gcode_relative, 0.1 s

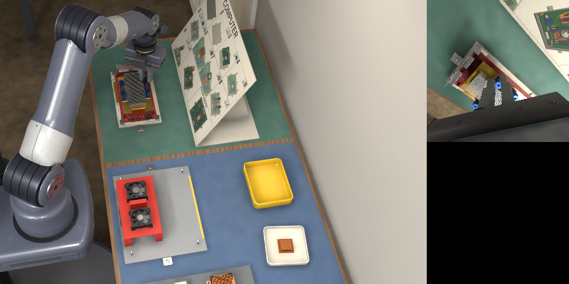R 382 425 878, 0 0 -100, 86 -50 0, 14. Base. Camera 236 -845 2269, 17 57 -80, 98 -21 6

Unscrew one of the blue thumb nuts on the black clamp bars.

G91 G1 X-0.8 Y-0.4 Z0.0 A0.0 B-0.1 C12.8 S9.4
